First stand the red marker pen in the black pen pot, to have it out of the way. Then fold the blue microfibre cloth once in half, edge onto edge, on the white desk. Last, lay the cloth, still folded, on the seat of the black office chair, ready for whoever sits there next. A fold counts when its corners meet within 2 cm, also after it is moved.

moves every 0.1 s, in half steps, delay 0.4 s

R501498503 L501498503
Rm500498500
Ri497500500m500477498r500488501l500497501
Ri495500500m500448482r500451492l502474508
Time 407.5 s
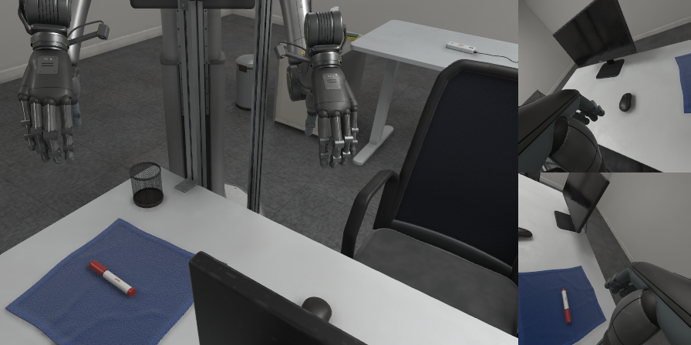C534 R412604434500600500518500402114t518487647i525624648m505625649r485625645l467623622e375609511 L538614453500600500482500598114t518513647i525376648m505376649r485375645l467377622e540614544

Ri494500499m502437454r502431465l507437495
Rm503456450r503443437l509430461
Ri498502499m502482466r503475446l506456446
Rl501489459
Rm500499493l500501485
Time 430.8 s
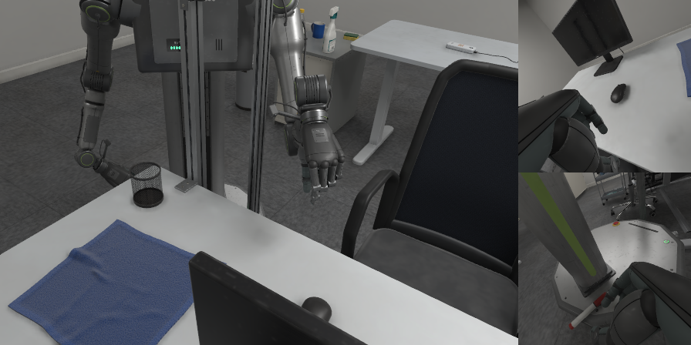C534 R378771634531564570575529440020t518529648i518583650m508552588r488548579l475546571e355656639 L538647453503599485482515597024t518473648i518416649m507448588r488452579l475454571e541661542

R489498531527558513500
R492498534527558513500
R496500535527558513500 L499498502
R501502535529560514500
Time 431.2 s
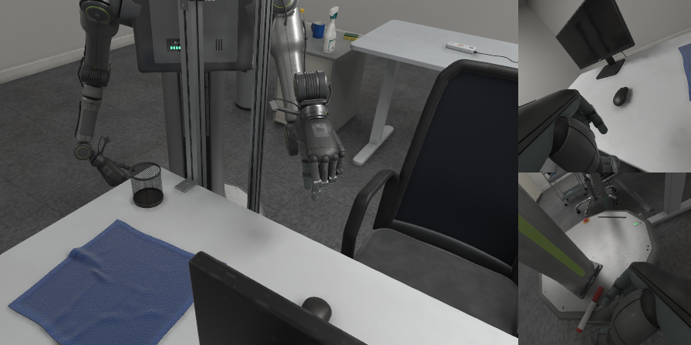C534 R376770638550556566549545425020t518529648i518583650m508552588r488548579l475546571e352653642 L538645453503599483482517597024t518473648i518416649m507448588r488452579l475454571e542660542

R502502536529560514500
R504502537526560515500
R508502539526558515500
R511504541526558515500
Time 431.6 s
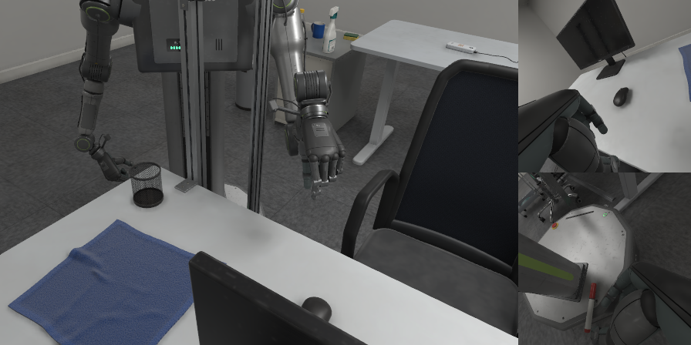C534 R375770643566551555519559422020t518529648i518583650m508552588r488548579l475546571e353650646 L538644453503598483482517597024t518473648i518416649m507448588r488452579l475454571e542660542

R514504540527558513500
R517506542527560513500
R520506542526560515500
R522506543526560515500
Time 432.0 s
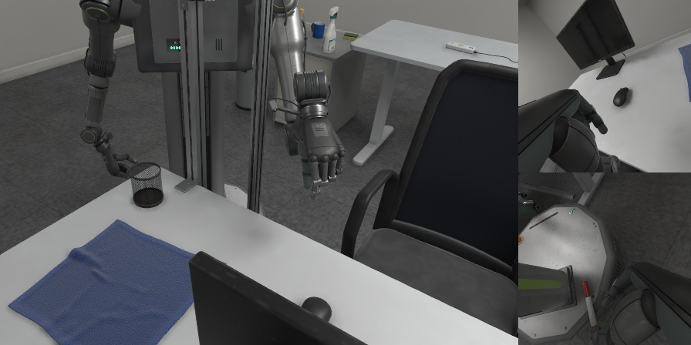C534 R376770648579549538488572431020t518529648i518583650m508552588r488548579l475546571e356646652 L538644453503598483482517597024t518473648i518416649m507448588r488452579l475454571e542660541

R524506542524558514500
R523506541523554513500
R520506533519544511500
R517504526516534509500
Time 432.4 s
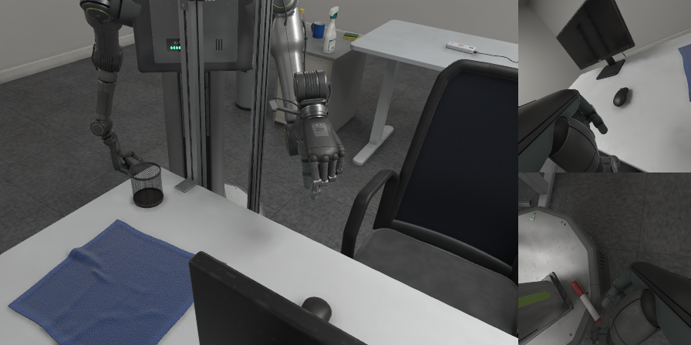C534 R379771654584551518462579452020t518529648i518583650m508552588r488548579l475546571e362643657 L538644453503598483482517597024t518473648i518416649m507448588r488452579l475454571e542660541

R510502515
hold
hold
hold
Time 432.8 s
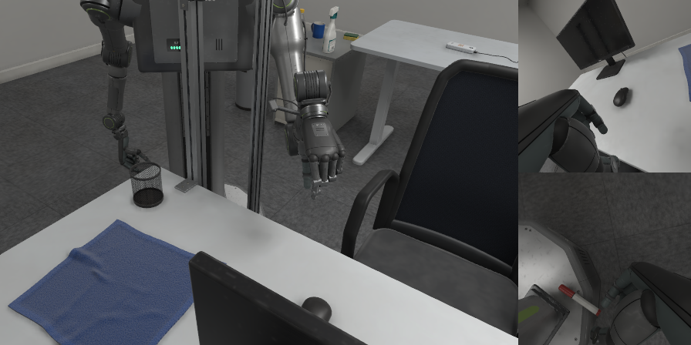C534 R382772659583555500446580474020t518529648i518583650m508552588r488548579l475546571e370640662 L538644454503598483482517597024t518473648i518416649m507448588r488452579l475454571e542660541

R502502501
R500510500e502510501 L502508501e500510500
R500526500e502524501 L502524501e500526500
R500544500e500544500 L501544503e499544502
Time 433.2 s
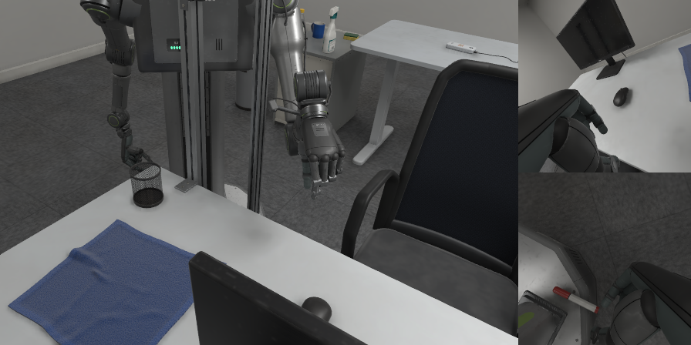C534 R384773661581558494442580485020t518529648i518583650m508552588r488548579l475546571e372639663 L538644454503598483482517597024t518473648i518416649m507448588r488452579l475454571e542660541

R500558500e501560494 L499558502e495556504
R500566500e499566490 L499564502e493562508
R500564500e501566491 L500562500e494560506
R500558500e502558497 L500556500e498556503
R500552500e501550503 L500550500e501552498
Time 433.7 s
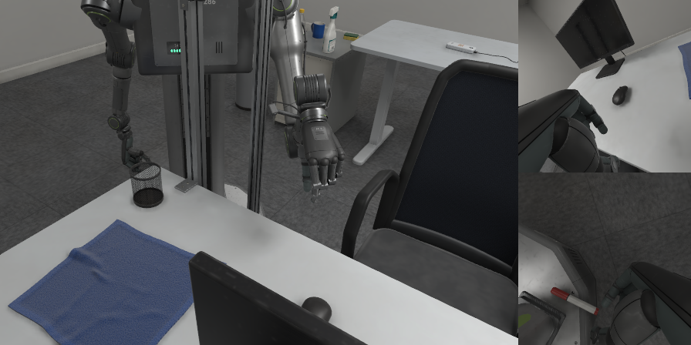C534 R384775661581558494442580485020t518529648i518583650m508552588r488548579l475546571e372643663 L538647454503598483482517597024t518473648i518416649m507448588r488452579l475454571e542663542

R499540502e504538514 L500538500e503548490
L500522500
hold
hold
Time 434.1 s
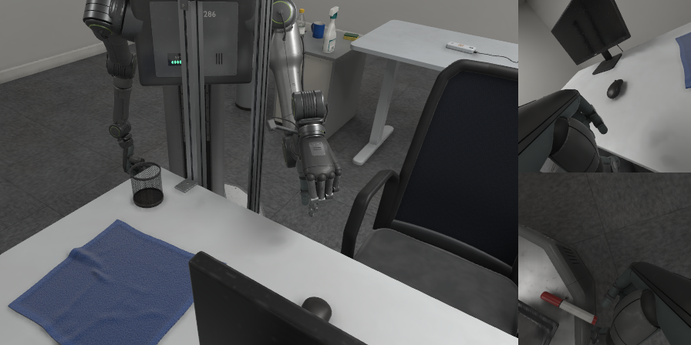C534 R384786661581558494442580485020t518529648i518583650m508552588r488548579l475546571e372654662 L538657454503598483482517597024t518473648i518416649m507448588r488452579l475454571e541673543

R500502500499502502500
hold
hold
R503502499
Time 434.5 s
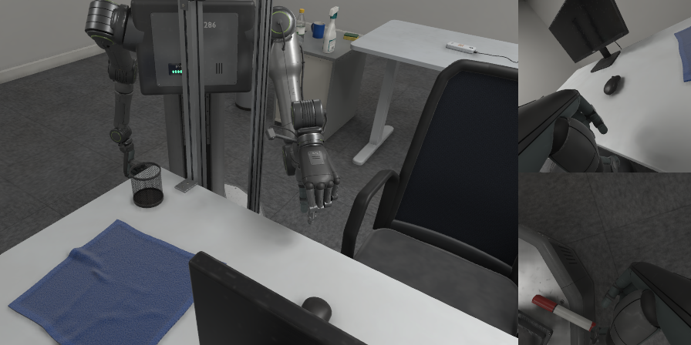C534 R384792661581558494442580485020t518529648i518583650m508552588r488548579l475546571e372658664 L538663453503598483482518597024t518473648i518416649m507448588r488452579l475454571e542679541

R516506500500500504500
R531514499498500508500
R539518500498500511500
R540522498498500508500
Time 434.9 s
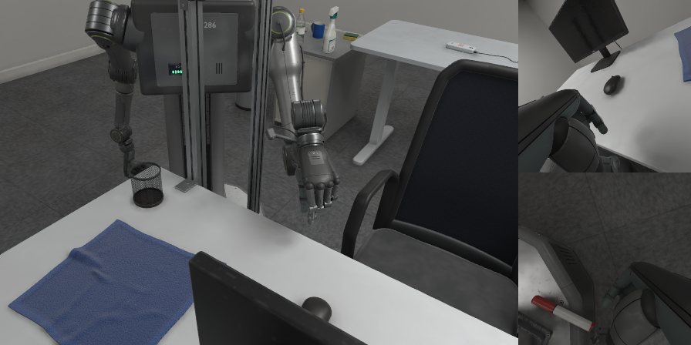C534 R384792661581559493441579485020t518529648i518583650m508552588r488548579l475546571e373659663 L538663453503598483482517597024t518473648i518416649m507448588r488452579l475454571e542679541

R536522498499500506500
R532522497
R527520497
R522518499
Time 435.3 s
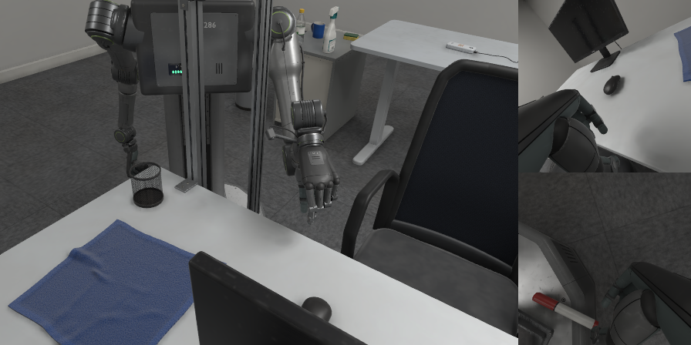C534 R387793661579561493439578485020t518529648i518583650m508552588r488548579l475546571e376659663 L538663453503598483482517597024t518473648i518416649m507448588r488452579l475454571e542679541

R514512499
hold
hold
hold
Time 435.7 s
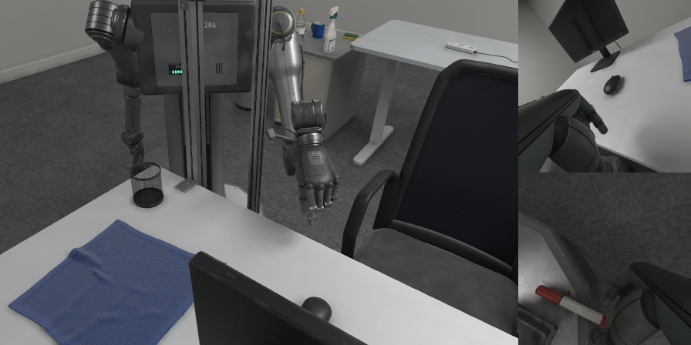C534 R393797660577563492436576484020t518529648i518583650m508552588r488548579l475546571e380662661 L538663454503598483482517597024t518473648i518416649m507448588r488452579l475454571e542679541

Rt500504500i500497500
Rt500507500i500494500
Ri500494500
Rt500506500i500493500
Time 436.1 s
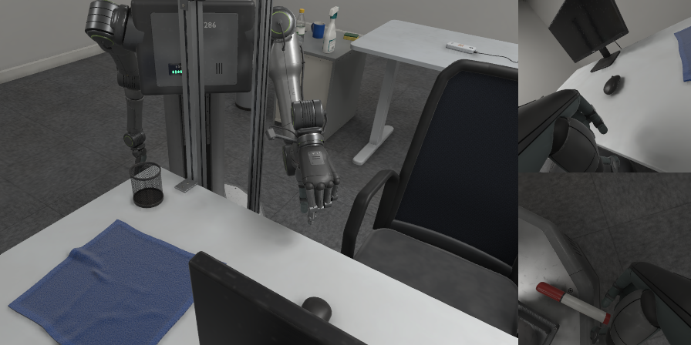C534 R395799660577563492436575484020t518529648i518583650m508552588r488548579l475546571e381664660 L538663453503598483482517597024t518473648i518416649m507448588r488452579l475454571e542679541

Rt500505500i501493500
Rt500505500i501493500
Rt500501500i501493500
Ri501493500
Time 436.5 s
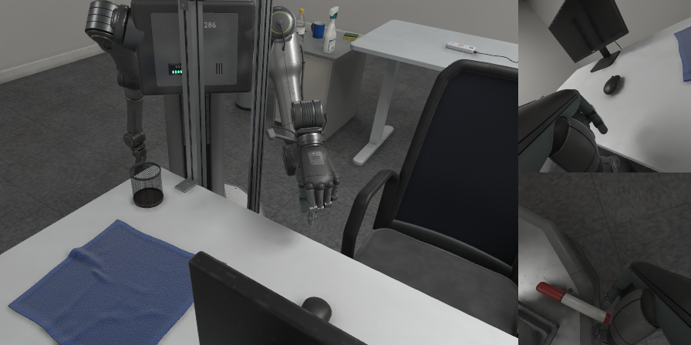C534 R395799660577563492436575484011t518536648i518577650m508551588r488548579l475546571e381664660 L538663453503598483482517597024t518473648i518416649m507448588r488452579l475454571e542679541

Rt500504499i500496499
Rt501510497i501494497m500500498r500501498l500500498
Rt501514496i501492496m500500496r500500496l501500497
hold
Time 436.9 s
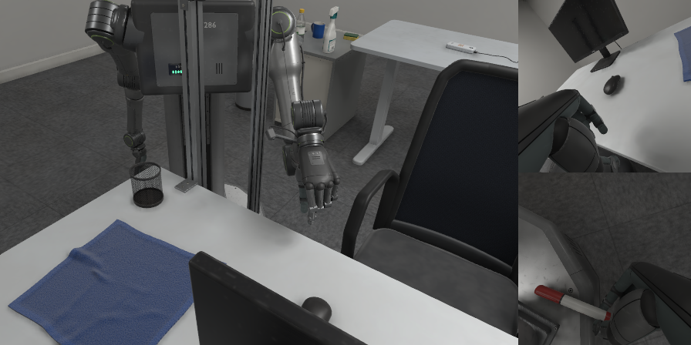C534 R395799660577563492436575484004t518539649i519570650m508551588r488548579l475546571e381664660 L538663453503598483482517597024t518473648i518416649m507448588r488452579l475454571e542679541

Rt501510497i502490497m500500496r500500496l501501497
Rm500500496r500500497l501501497
Rm500500496r500500497l501501497
Rm500500496r500500497l500500497
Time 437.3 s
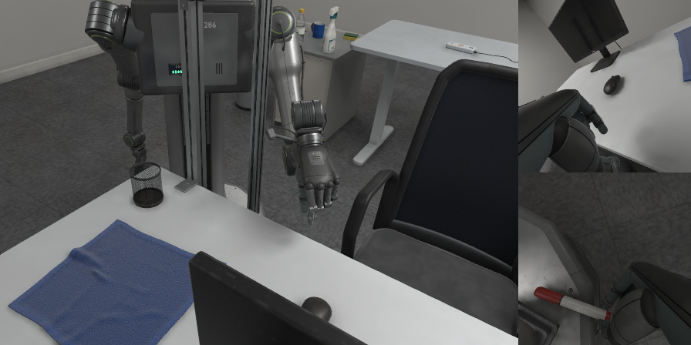C534 R395799660577563492436575484002t518541648i519568649m508552586r488548577l475546569e381664660 L538663453503598483482517597024t518473648i518416649m507448588r488452579l475454571e542679541

hold
Rt500505499i500495499m500500499r500500499l500500499
Rt500501500i499500500m500500502r500500502l501500502
Rt500499500i500501500
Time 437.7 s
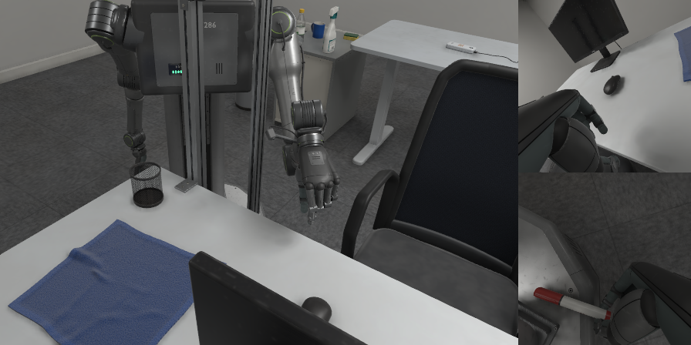C534 R395799660577563492436575484001t518541648i519569650m508552580r489548572l475548565e381664660 L538663453503598483482517597024t518473648i518416649m507448588r488452579l475454571e542679541

hold
Rt500499500i500501500
Rt500499500
Rt501495500i500505500
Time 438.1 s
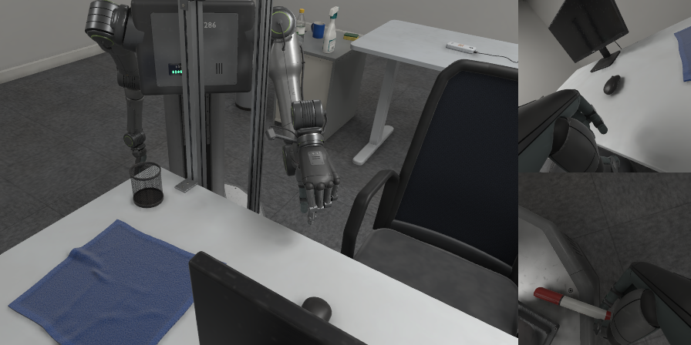C534 R395799660577563492436575484003t518540648i519570650m508552580r489548572l475547565e381664660 L538663453503598483482517597024t518473648i518416649m507448588r488452579l475454571e542679541

Rt500494500i499506499m500500503r500500502l500500502
Rt500496500m500501504l500500503
Rt500499500m499501504r500500502l500500503
Rr499500502
Rm500500502r499500503l500500502
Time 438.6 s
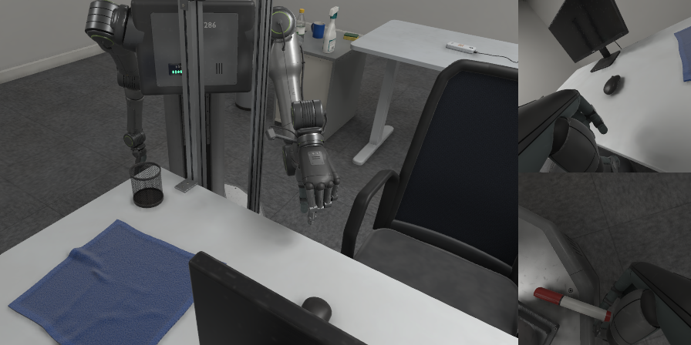C534 R395799660577563492436575484008t518537648i519573650m508552581r489548573l475547566e381664660 L538663453503598483482517597024t518473648i518416649m507448588r488452579l475454571e542679541

R497498501m500500502
R495494501r500500502l500499501
R493494500m500499502l500499501
hold
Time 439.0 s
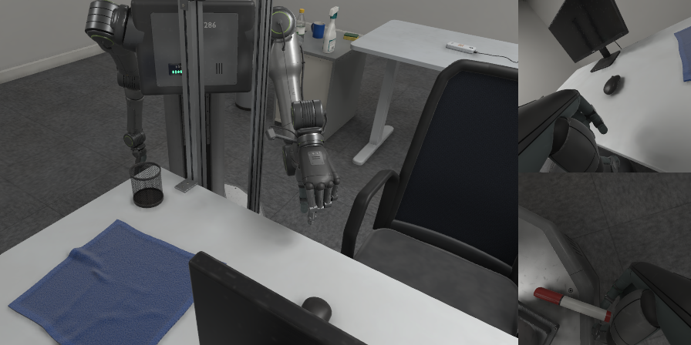C534 R395799660577563492436575484013t518534648i518577649m507553585r488548576l475547569e381664660 L538663453503598483482517597024t518473648i518416649m507448588r488452579l475454571e542679541

R497498501
hold
Rt500502500i500499500
Rt500505500i500496500
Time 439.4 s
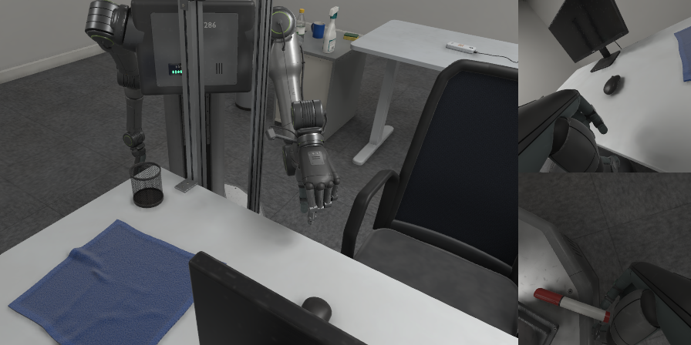C534 R394798660577563492436575484012t518535648i518577649m508552588r488547578l474546571e381663661 L538663453503598483482517597024t518473648i518416649m507448588r488452579l475454571e542679541

hold
Rt500504500i500495500
Rt500504500i501495500
Rt500504500i501495500
Rt500502499i500498499
Rt500506498i500495498m500500498r500501498l501500498
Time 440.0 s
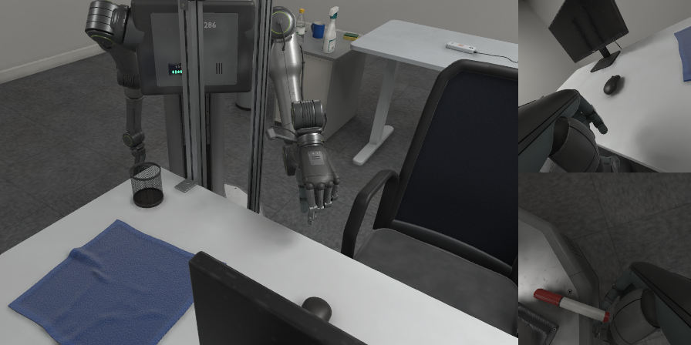C534 R394798660577563492436575484007t518538648i518574649m508552588r488547578l474546571e381663661 L538663453503598483482517597024t518473648i518416649m507448588r488452579l475454571e542679541

Rt501510497i501491497m500500496r500500496l501501497
Rt501509497
Rt501509497m500500496r500500496l501501497
Rm500500496r500500497l501501497
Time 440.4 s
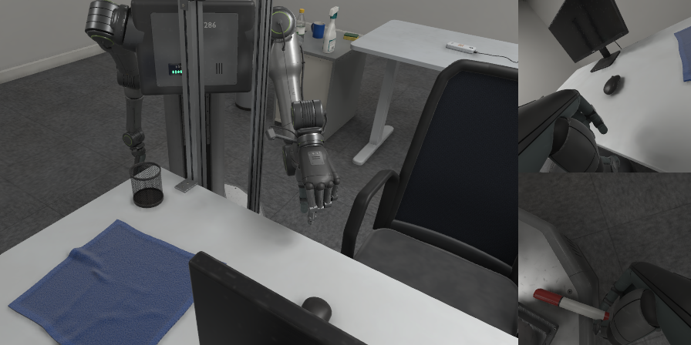C534 R394798660577563492436575484004t518540648i519571650m508552588r488547578l474546571e381663661 L538663453503598483482517597024t518473648i518416649m507448588r488452579l475454571e542679541

Rm500500496r500500497
Rm500500496r500501497l500500497
hold
Rm500500496r500501497l500500497
